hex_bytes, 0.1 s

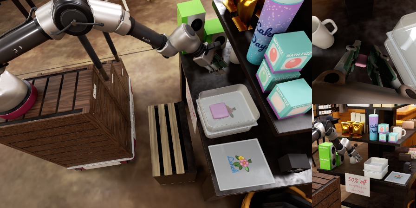R 202 680 565, 67 73 -11, -38 21 -90, 27. Camera 794, -12 85 51, 99 14 0

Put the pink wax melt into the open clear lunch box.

83680A71384C79A7F7D6B
